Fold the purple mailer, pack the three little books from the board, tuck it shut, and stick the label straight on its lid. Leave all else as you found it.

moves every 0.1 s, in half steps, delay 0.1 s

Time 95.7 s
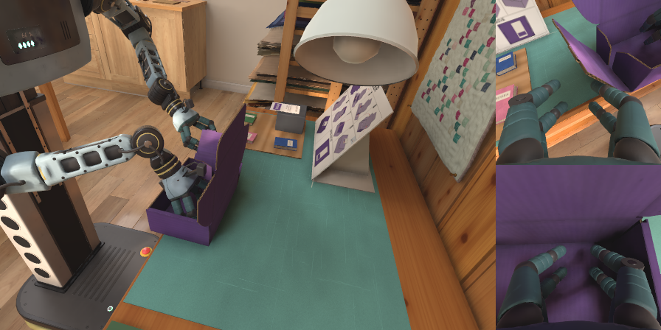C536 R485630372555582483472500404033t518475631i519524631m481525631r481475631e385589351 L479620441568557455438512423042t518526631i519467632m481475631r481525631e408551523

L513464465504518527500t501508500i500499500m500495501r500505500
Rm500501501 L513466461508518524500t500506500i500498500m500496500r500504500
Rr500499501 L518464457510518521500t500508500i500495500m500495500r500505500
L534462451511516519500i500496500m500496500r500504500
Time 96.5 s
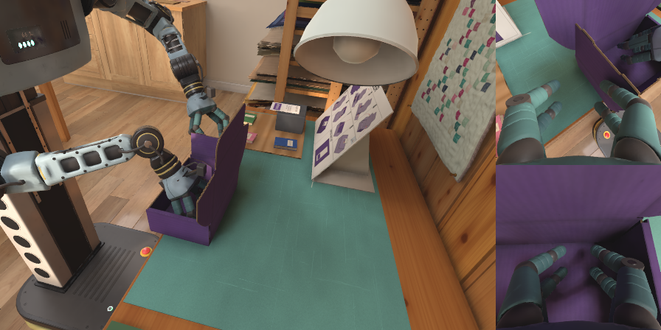C536 R485630372555582484472500404033t518475631i519524631m481525631r481475631e384589351 L488607427543576451425499434056t519538631i519466631m481467631r481533631e429549519

Rm500501502 L530486446478486524500t500494500i500510499m500510499r500490499
L525490450472478525500t500493499i500512498m500512498r500488498
L520496454471474524500t500493499
Rm500501501 L514504456473468521500t500497499i500502499m500502499r500498499
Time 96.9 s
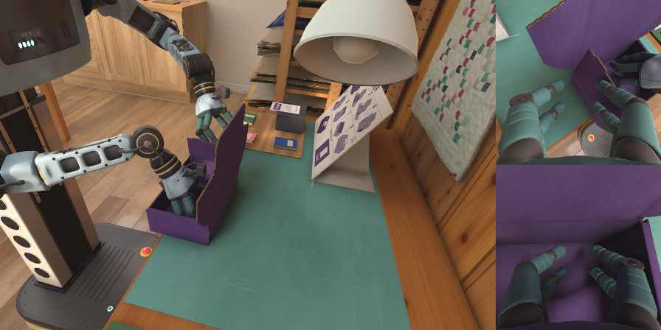C536 R485630373556582484472500404033t518475631i519524631m481525631r481475631e384589351 L493604418535576445430482430041t519532630i519474630m481474630r481526630e434557513

L505518458478464517500t500503501i500493501m500493501r500507501
L503532462482460513500t500508502i500487502m500487502r500513502
Rr500497501 L501546465487458509500t500506501i500490501m500490501r500513502
L499554468496458502500t500505501i500491501m500491501r500517502
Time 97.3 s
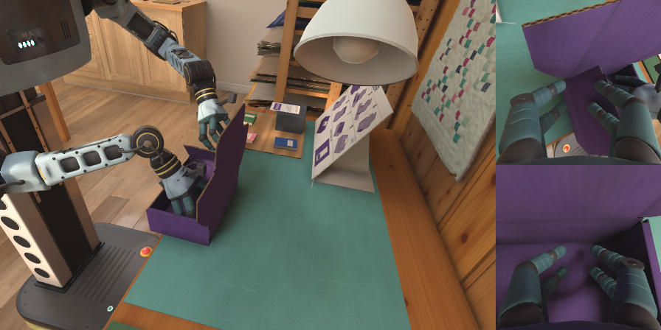C536 R485630373555582484472500404033t518475631i519524631m481525631r481476632e384589351 L494606411538572442448464422043t519531631i519472630m481472630r481523629e432564507

L497558475507460497500t500502500i500496500m500496500r500514501
L497552482517468492500r500512501e473554445
Rr500497500 L500544488524478489500t500499500i500501500m500501500r500503500
L504536493528484489500t500496499i500506499m500506499r500491499
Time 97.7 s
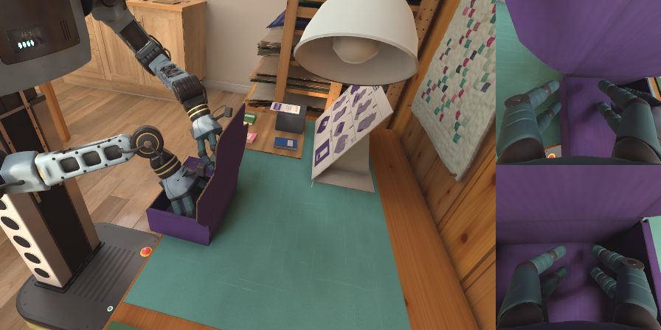C536 R485630372556582484472500404033t518475631i519524631m481525631r481475631e384589351 L494615407550572452467465412055t519536631i519465631m481465631r481539631e427575498

Rr500497500 L508530495530486491500t500492499i500512499m500512499r500483499
L509520496523490493500t500494499i500510499m500510499r500485499
Lt500495500i500508499m500508499r500488499
Rm500502501r500498501 Lt500502501i500495501m500496501r500499501
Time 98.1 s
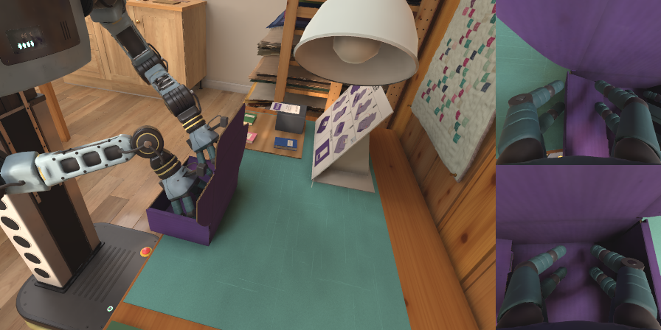C536 R485630372555582484472500404033t518475631i519524631m481524631r481474631e384589351 L495620406558575468473480406040t519529630i519473630m481472630r481532631e426580490

Lm500494501
Lm500493501
Rm500502501r500498501 Lm500497500
L501504498503500499500t500499500i500502500m500502500r500498500
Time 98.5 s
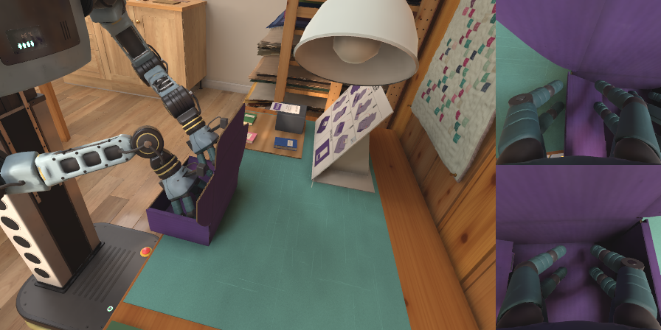C536 R485630372556582484472500404033t518475631i519524631m481525631r481475631e384589351 L495621406558575470474482405045t519531631i519470631m481469631r481532631e426580489

L501508498514500493500t500494499i500509499m500509499r500492499
L499512497526500486500i500510498m500511498r500490498
Rm500502502 L498516499533500481500t500494499i500509498m500510498r500490498
L498516499533500481500t500495499i500507498m500508498r500490498
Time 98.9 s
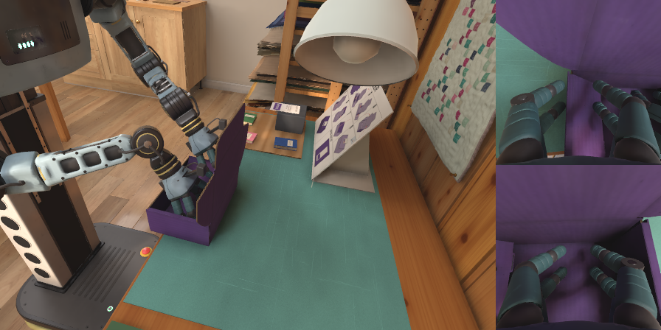C536 R485630372556582484472500404033t518475631i519524631m481525631r481475631e384589351 L495621406561575475473489404036t519527631i519475631m481474631r481530631e426581487

L499518502528500482500t500495499i500507499m500507499r500491499
Rm500503502 L499520502522500483500t500496499i500507499m500506499r500491499
L499520502515500488500t500497499i500508498m500506499r500491498
Rr500499502 L499518502510500492500t500497500i500509498m500506499r500492498
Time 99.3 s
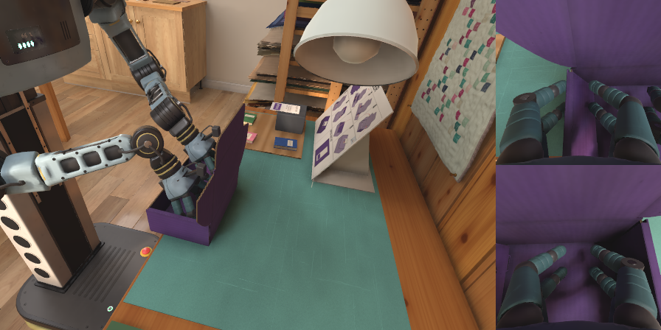C536 R485630372555582484472500404033t518475631i519524631m481525631r481475631e384589351 L495624407569571487473509404026t519521629i519479630m481481629r481522630e426583483

L501514503t500493499i500513496m500510497r500489497
L500512504t500493499i500514496m500510497r500489497
Rr500498501 L501512506i500515496m500511497r500487497
L501514506t500496499i500516495m500511496r500486496
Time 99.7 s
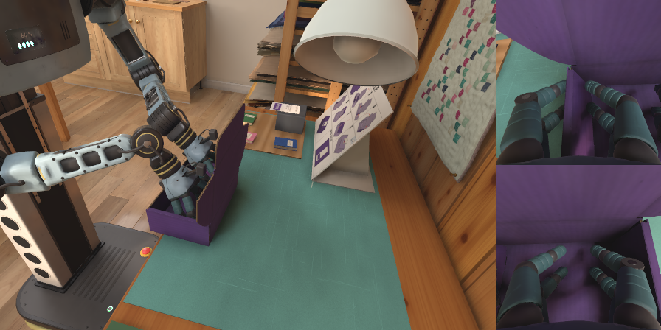C536 R485630372556582484472500404033t518475631i519524631m481525631r481475632e384589351 L495625407572569490474513404018t519515629i519481630m481484629r481520629e425583482

L501514506i500516494m500512495r500484495e505496508
Rm500503501 L503514507t500497498i500517493m500512495r500482494
L503514507503502499500t500497499i500518493m500513495r500481494
Lt500497499i500518493m500514494r500479493
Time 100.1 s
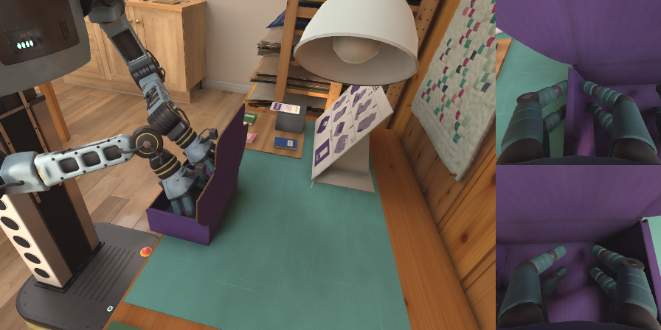C536 R484630372556581484472500404033t518475631i519524631m481525631r481475632e384589351 L496625408572569490474513404012t519511627i519483629m481486628r481522630e426583483

Rr500498500 L501514506t500497499i500519492m500514494r500477492
Lt500496498i500520491m500515493r500476491
Li500521490m500516492r500475490
Rm500504501 L501514506t500495498i500522490m500517492r500473490
L501514506502500501500i500523489m500518491r500472489
Rr500499501 L502514508499500502500t500494497i500524488m500519490r500471488
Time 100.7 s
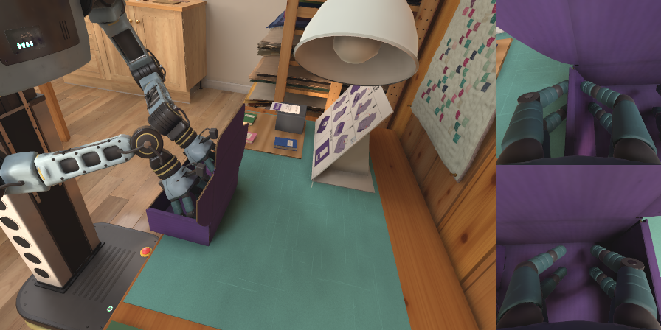C536 R484630372556581484472500404033t518475631i519524631m481524631r481474631e384589351 L496625408572568489474512404010t519510627i519484629m481487628r481522629e426583484

L502514508493502503500i500525487m500520489r500470487
Rm500505502r500499501 L504512509487502506500t500492496m500521488r500469486
L502512511479502508500i500526486m500522488r500468485
L503512514470500509500t500490495m500522488r500467485
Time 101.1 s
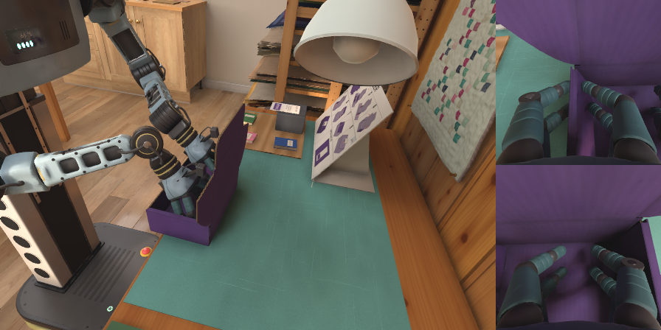C536 R485630372556581484472500404033t518475631i519524631m481525631r481475631e384589351 L496625408571569485473507404009t519510627i519486629m481488628r481522629e425582485

L503510514462500511500t500488494m500523487r500467484
L503508514461500513500t500486493m500523487r500467484e470490536
L502508511472500511500t500484492m500524486r500471484e473496523
Rr500499501 L502508508484498506500t500482491i500518489m500524486r500476486
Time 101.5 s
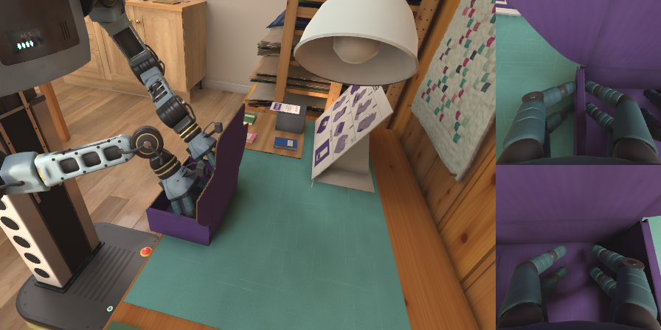C536 R485630372556582484472500404033t518475631i519524631m481525631r481475631e384589351 L496625409567568471473486405005t519513627i519492627m481490627r481513628e423580492

L500506507t500481490i500516490r500481489
Rm500505502
hold
Rr500500501 Lt500485493i500511494m500518490r500485492
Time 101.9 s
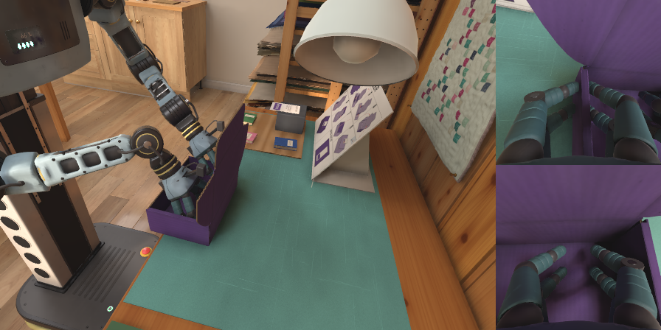C536 R485630372556582484472500404033t518475631i519524631m481525631r481475631e384589351 L496625409566568467473480406004t519514627i519494626m481490627r481510627e421580493

Lt500495498i500504498m500506497r500495498
Rm500506502 Lt500501500i500499500m500499500r500501500
Lt500503500i500497500m500497500r500503500
Lt500503500i500495501m500495501r500503500
hold
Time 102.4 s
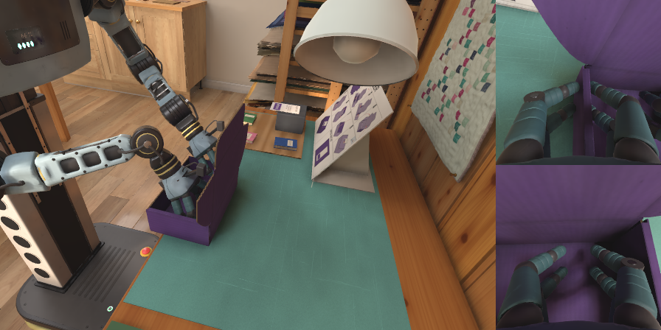C536 R485630373556582484472500404033t518475631i519524631m481525631r481475631e384589351 L496625410566568467474480406008t519518628i519494626m481489627r481513628e420580493

Rm500505502
Lm500499500r500500499
Li500499500
Rr500498500 L499496497499498497500
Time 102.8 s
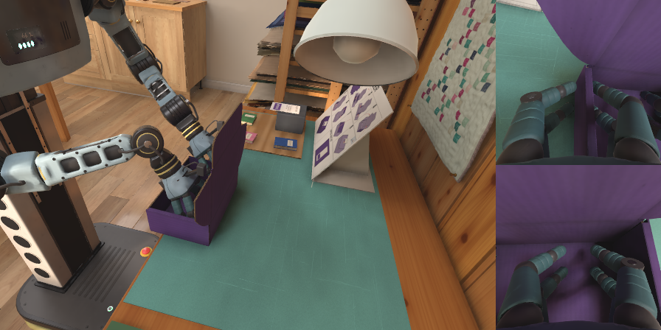C536 R485630373556582484472500404033t518475631i519524631m481526631r481476631e384589351 L496625410566568467474479406015t519521628i519490627m481485627r481516628e420580493

L497490498499494494500t500498499r500499499e476510489
Rm500504502 L492478497498488489500e455518478
L488468497498484485500e433526467
Rr500498501 L483460496496480481500t500498500e419528456
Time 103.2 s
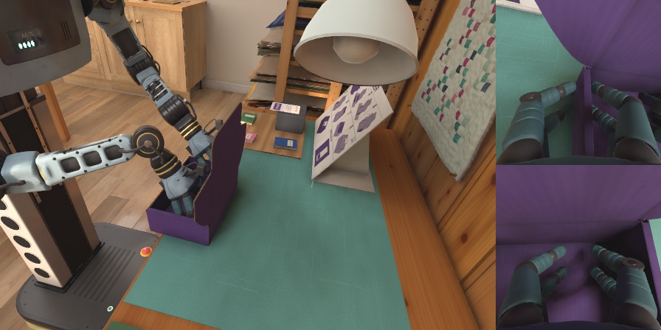C536 R485630373555582483472500404033t518475631i519524631m481525631r481475631e385589351 L496624410568566468476479405015t519520628i519489627m481485627r481515627e417582491

L481458497497478479500t500504503i500493504m500495504r500506504e414526450
L487470499498482485500t500502502i500495502m500499502r500501502e429516455
L493486500t500501503i500492504m500495504r500504504e454510468
Rm500505502 Lt500497500i500502500m500504500r500496500
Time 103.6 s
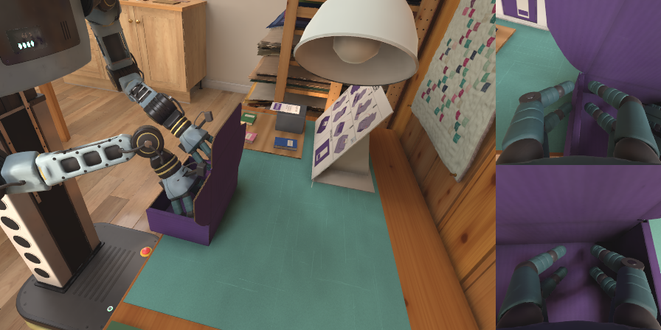C536 R485630372555582483472500404033t518475631i519524631m481525631r481475631e385589351 L493617410578557475485479403020t519522630i519485629m481483630r481518629e404586484

L500504500t500498501i500498502m500500501r500500501
L501504498t500498500i500504500m500505499r500496499
L500506500t500491497i500514495m500514495r500486495
L500506500t500496501i500501501m500501501r500499501
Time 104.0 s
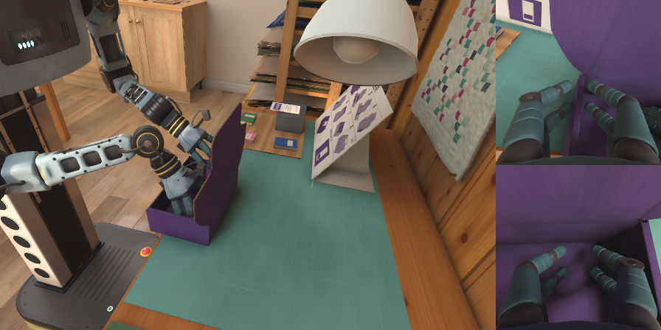C536 R485630372555582483472500404033t518475631i519524631m481525631r481475631e385589351 L493617411579556477486479403019t519519631i519484631m481484630r481517630e401586482

Lt500494498i500508497m500508497r500492497
L501506498t500490496i500515492m500519491r500483492
L501506498t500487493i500520488m500523487r500478488e488502490
L500506500t500485492i500523485m500529482r500472483
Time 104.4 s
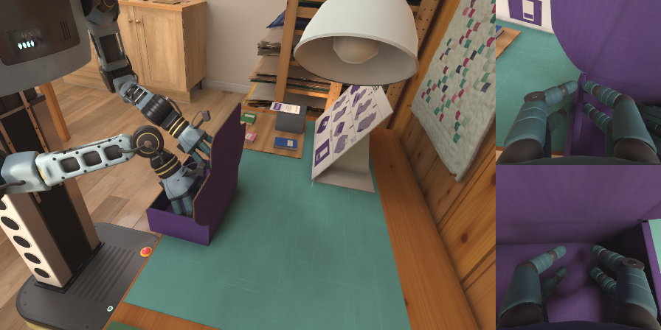C536 R485630372555582483472500404033t518475631i519524631m481525631r481475631e385589351 L492617411579556477486479403001t519511628i519494628m481489629r481511629e401586482

Lt500488494i500518489m500527483r500474484
L500506500t500495498i500509495m500519490r500482491
L500508500t500502501i500499500m500510496r500491496
L500514500t500509503i500490504m500501500r500501500
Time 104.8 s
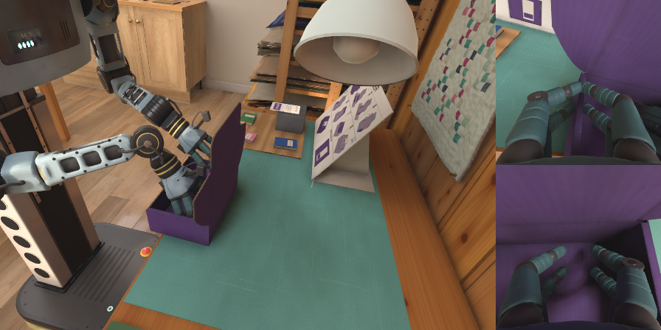C536 R485630372555582484472500404033t518475631i519524631m481525631r481475631e385589351 L493618411579556477486479403000t519509627i519498625m481490629r481510629e399586481

L500518500t500509503i500488504m500498501r500502501
L501522498t500503500i500496501m500505498r500495498
L501520498t500488495i500515492m500520490r500480490e485502486
L501520498t500478488i500530480m500532479r500468479e480502483
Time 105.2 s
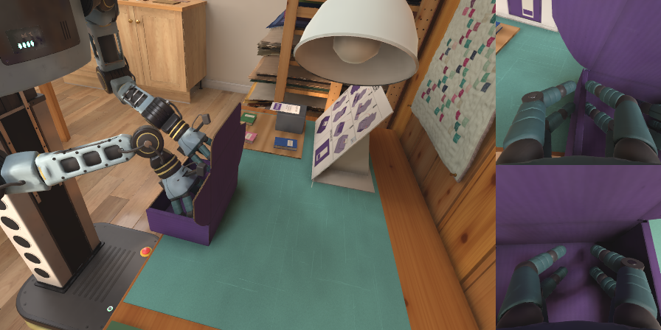C536 R485630372555582483472500404033t518475631i519524631m481525631r481475631e385589351 L492620411579556477486479403010t519516629i519490628m481489629r481512629e399587481

L501522498m500531479r500469480e480502480
L500526500t500482491i500517488e485502486
L500530500e492502490
Rm500506501 L500532500501498503500i500517488e494502494
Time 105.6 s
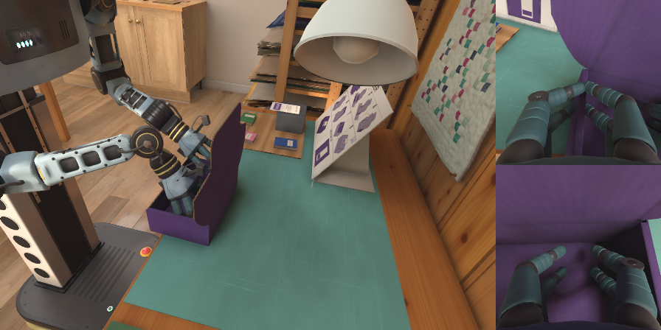C536 R484630372556581484472500404033t518475631i519524631m481525631r481475631e385589351 L492620411580555476485479403000t519512628i519501623m481490629r481510628e396587479

hold
hold
hold
hold
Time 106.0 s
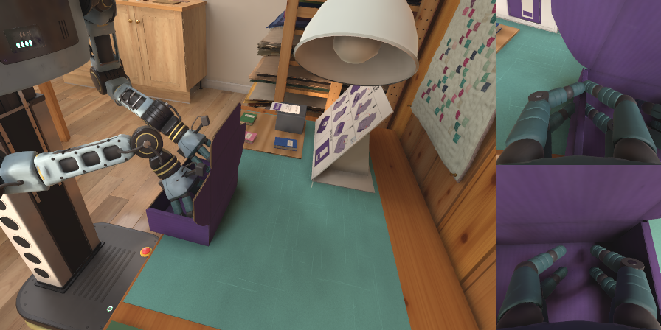C536 R484630372556581484472500404033t518475631i519524631m481525631r481475631e385589351 L492621411581554476485479403000t519512628i519501623m481490628r481510628e396587478

hold
L501530503502498504500
L503530507504498505500
L502528508507498504500
Rm500506502r500498501 L502528511t499484493i500514492m500526484r500474484
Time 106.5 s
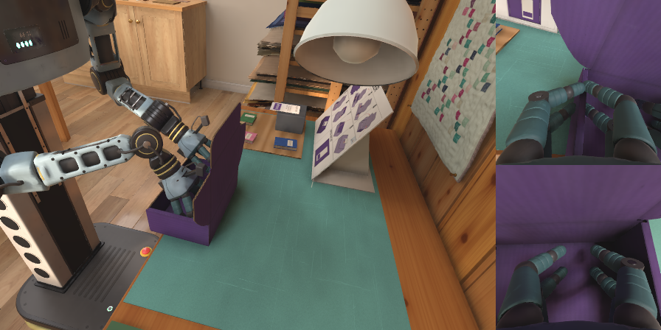C536 R484630372556581484472500404033t518475631i519524631m481525631r481475631e385589351 L492621411581554476485480403000t519512628i519501623m481491628r481510628e396587478

L503526514t499489496i500507497m500519490r500481490
L503526514504498505500t499493498i500503499m500513494r500487494
L503524514t500497499i500501499m500504498r500495498
L503520514t500500499i500498500m500499501r500499500
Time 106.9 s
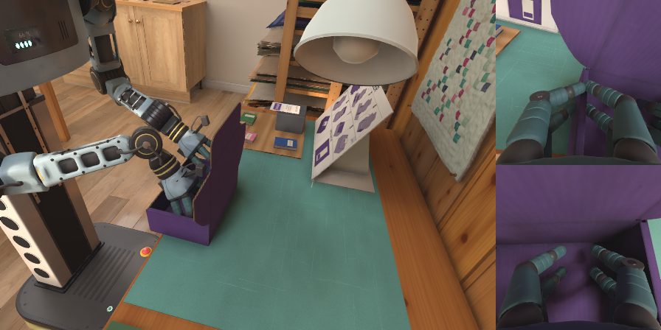C536 R484630372556581484472501404033t518475631i519524631m481524631r481474631e384589351 L492621411581555477485481403000t519514628i519502624m481491628r481512629e396587479

L504512512501498506500t500502499i500496500m500496500r500501499
Rm500508502r500500501 L504500509500498504500t499498499i500498500m500498500r500497499
L504488505500500504500t499499500i500497500m500496500r500498499
L504478500502502504500t499502500i500490502m500492501r500502499
